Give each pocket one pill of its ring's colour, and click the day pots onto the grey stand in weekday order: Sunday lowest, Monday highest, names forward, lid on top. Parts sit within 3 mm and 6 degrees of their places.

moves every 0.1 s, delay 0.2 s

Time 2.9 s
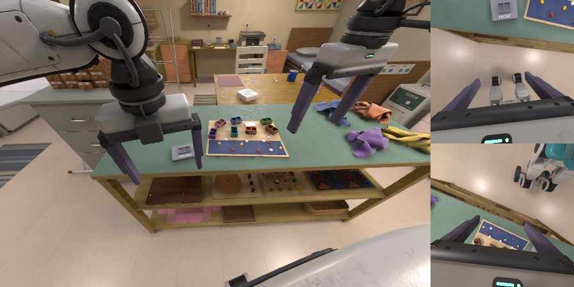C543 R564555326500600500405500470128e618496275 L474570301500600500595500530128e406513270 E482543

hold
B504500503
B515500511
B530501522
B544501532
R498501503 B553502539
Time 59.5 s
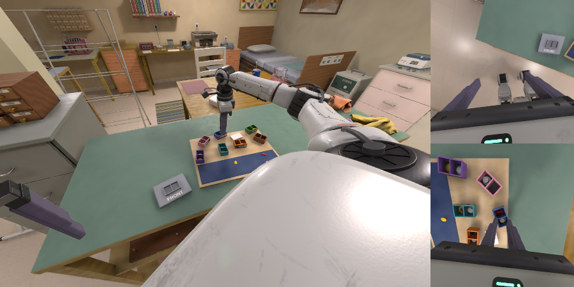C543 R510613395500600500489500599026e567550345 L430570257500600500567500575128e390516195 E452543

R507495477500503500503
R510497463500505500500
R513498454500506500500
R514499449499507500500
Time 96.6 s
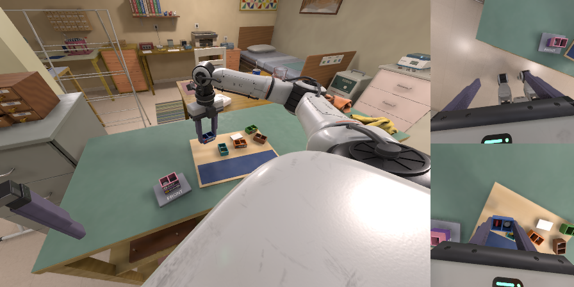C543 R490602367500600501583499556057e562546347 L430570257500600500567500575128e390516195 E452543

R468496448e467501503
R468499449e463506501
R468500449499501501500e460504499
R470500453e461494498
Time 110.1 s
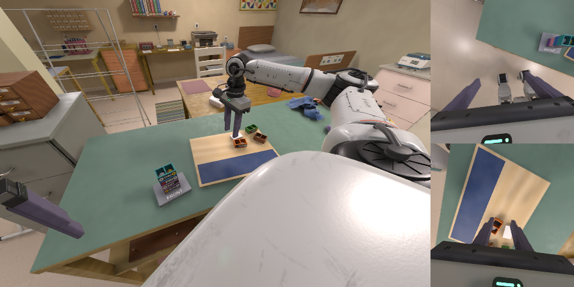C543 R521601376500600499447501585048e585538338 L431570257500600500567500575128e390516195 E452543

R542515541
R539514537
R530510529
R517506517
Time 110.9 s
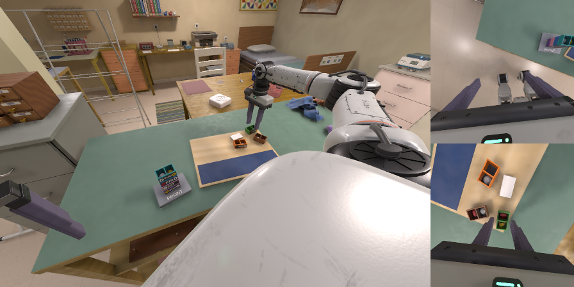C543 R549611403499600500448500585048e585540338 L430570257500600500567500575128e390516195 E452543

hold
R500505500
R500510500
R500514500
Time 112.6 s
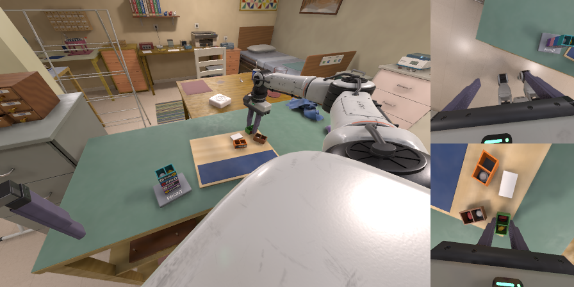C543 R549619404500600500448500585035e585541338 L430570257500600500567500575128e390516195 E452543

R496474497
R492472492
R480472481
R468472470
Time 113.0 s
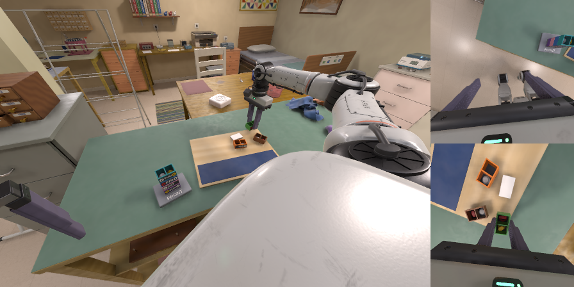C543 R549612403500600500448500585035e585539338 L430570257500600500567500575128e390516195 E452543

R460471462
R458471458
R456472457499499500500
R455475457
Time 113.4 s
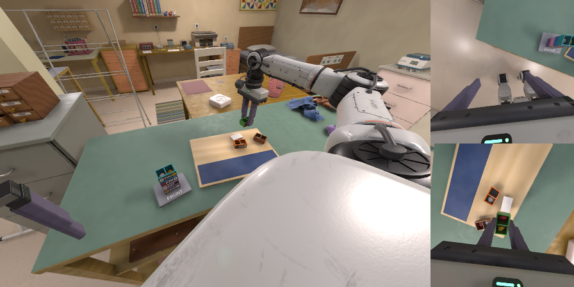C543 R536598391500600501448499585035e587538336 L430570257500600500567500575128e390516195 E452543

R454481457e481498512
R454488457e478497513
R455494457e474500514
R455498457e470501514
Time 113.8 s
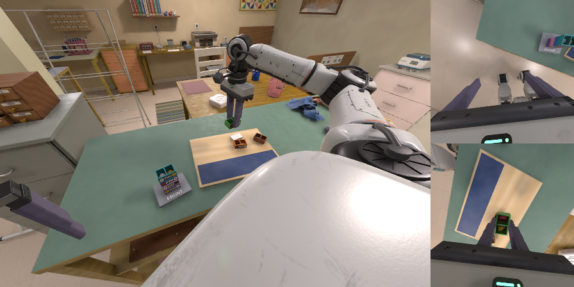C543 R516587373500600501447499585035e582538340 L431571257500600500567500575128e390516195 E452543

R455500457e466501513
R456500458e462501512
R456501458e458500511
R455501457
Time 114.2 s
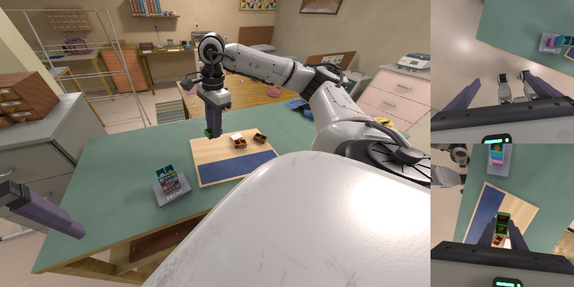C543 R497585354501600501447500585035e568537346 L430570257500600500567500575128e390516195 E452543

R455500457
R456499458499499501500e451492502 Le500499500
R460500462e455487498
R465500467e457493495
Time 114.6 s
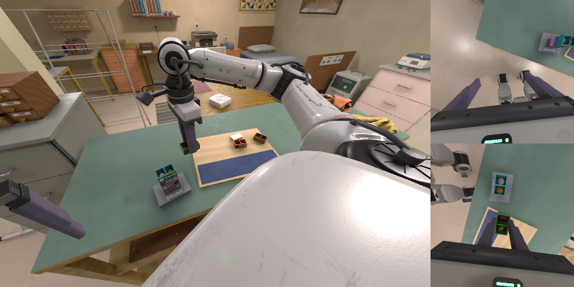C543 R477585335501600501447500585035e547537349 L430570257500600500567500575128e390516195 E452543

R476501477e472499496
R487502488
R495504495
R499506499500500500500
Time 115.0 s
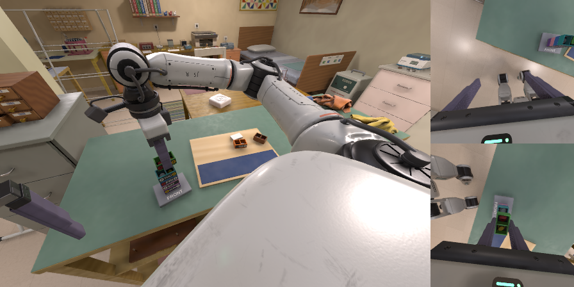C543 R462585321501600500446500584035e530534348 L431570257500600500567500575128e390516195 E452543

hold
hold
R500500500
hold
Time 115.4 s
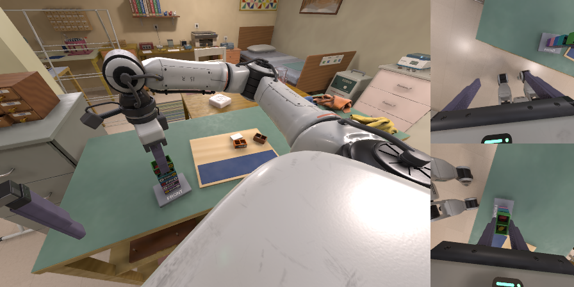C543 R461587319500600500446500584035e528535348 L430570257500600500567500575128e390516195 E452543

R501501500
R501505501
R501509501
R501509500
R501508500
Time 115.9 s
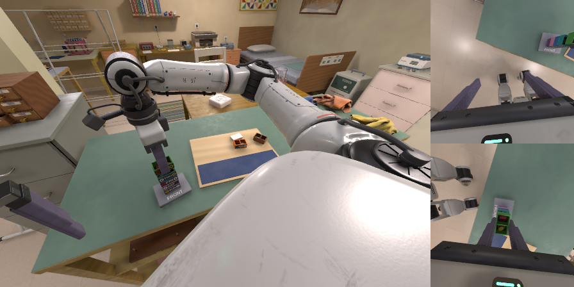C543 R461589320500600500446500584035e529535348 L430570257500600500567500575128e390516195 E452543

R500508500
R500510500
R502517501500500498500
R503524501499500497500
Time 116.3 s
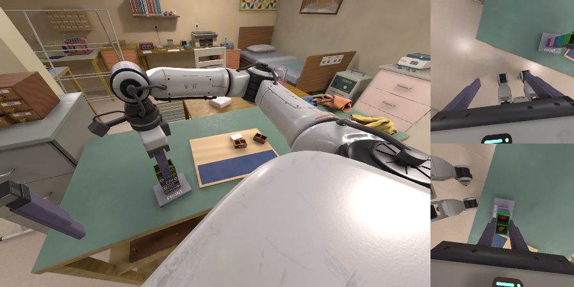C543 R461592320500600500446500584035e529537348 L430570257500600500567500575128e390516195 E452543

R503519501499500498500
R502511500
R501506500500500499500
R501502500500500500500
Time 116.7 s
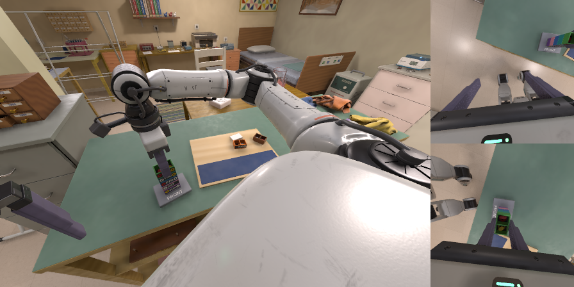C543 R460593320500600500446500584035e529538349 L430571257500600500567500575128e390516196 E452543

R501500500
R500498500500500500500
hold
hold
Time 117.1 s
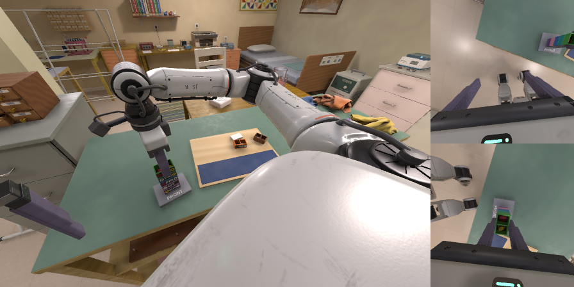C543 R461592319500600500446500584035e529537348 L430570257500600500567500575128e390516195 E452543

R500498500500500500513
hold
hold
hold
hold
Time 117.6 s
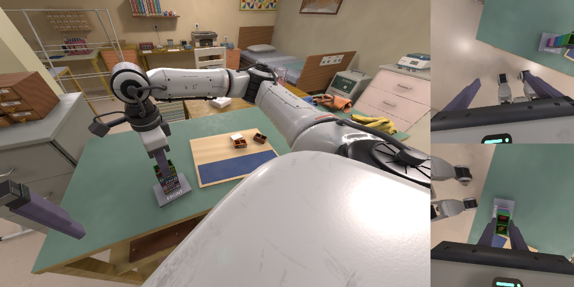C543 R461592319500600500446500584045e529537348 L430570257500600500567500575128e390516195 E452543

hold
R500497500
R500490500
R501485500500500500494
R501484501
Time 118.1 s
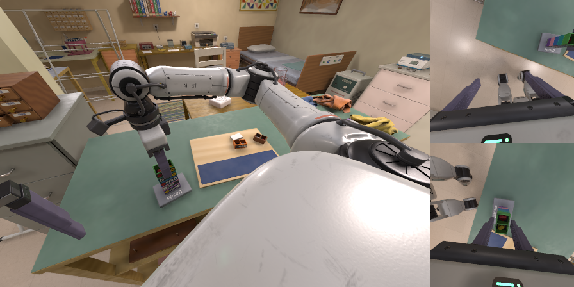C543 R461591319500600500446500584048e529537348 L430570257500600500567500575128e390516195 E452543

R506488505500501500500
R516494513500503500500
R528499523500505500500
R539501532500507500500
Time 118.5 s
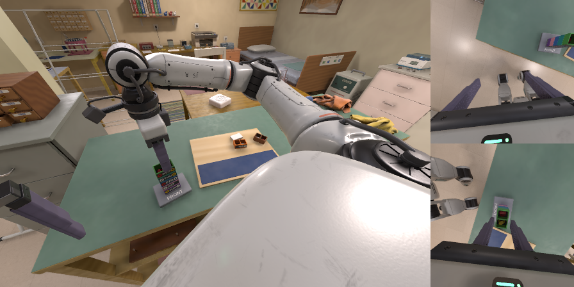C543 R462585320500600500447500585046e530534348 L431570257500600500567500575128e390516195 E452543

R546503537500508500500
R548507538500508499500
R548514538500508499500
R548520539500508499500
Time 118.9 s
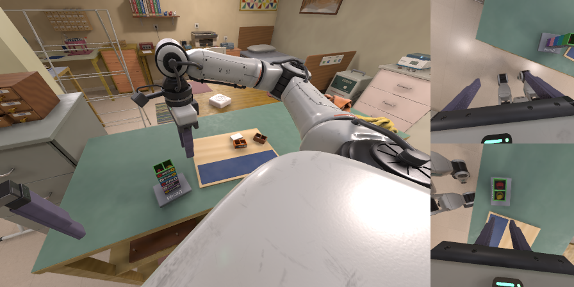C543 R480586336499600500457500590042e550536349 L430570257500600500567500575128e390516195 E452543

R548525540500508499500
R548527539500509500500
R548528539501509500500
R548528539501508500500
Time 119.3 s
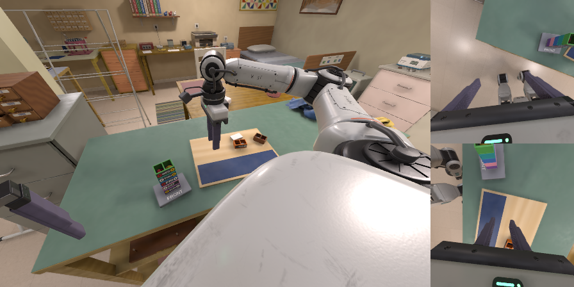C543 R502595353500600499468501595042e573538344 L430570257500600500567500575128e390516195 E452543

R546526537501508499500
R542524534500508499500
R533518527500506500500
R520511516501503500500
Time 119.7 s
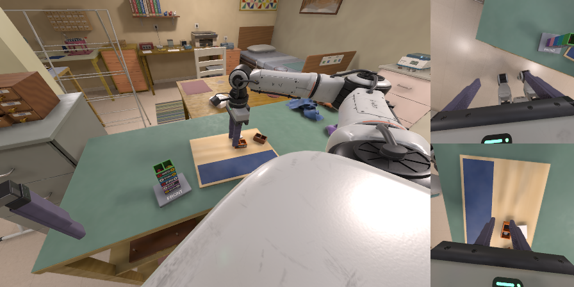C543 R523607369500600500481500598042e588538336 L430570257500600500567500575128e390516195 E452543

R508505507
hold
R500500501
hold
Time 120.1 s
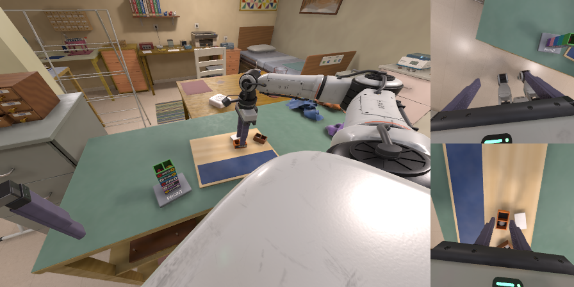C543 R530611375500600500485500599042e592537333 L430570257500600500567500575128e390516195 E452543

hold
R499505499
R499510499
R500514500
R500515500500501500500
R500513500
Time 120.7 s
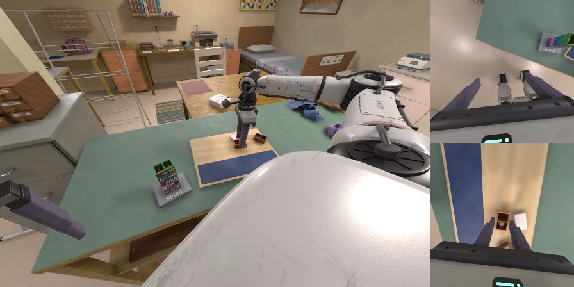C543 R530614375500600500485500599042e592538333 L430570257500600500567500575128e390516195 E452543

R500508500500500500484
hold
R500501500
hold
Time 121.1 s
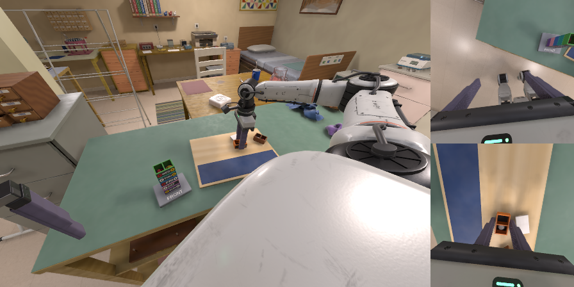C543 R530619375500600500485500599042e591538334 L430570257500600500567500575128e390516195 E452543

hold
hold
hold
R500498500
R500494500
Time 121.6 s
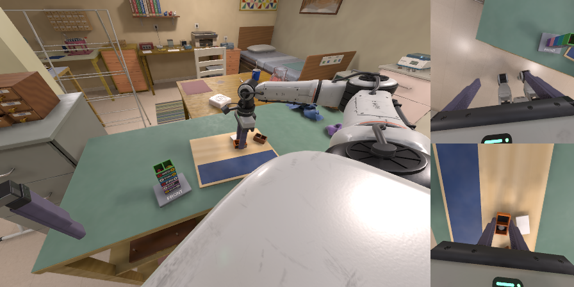C543 R530619375500600500485500599035e591538334 L430570257500600500567500575128e390516195 E452543

R500486500
R498479498
R490474492500498500500
R481471485500497500500
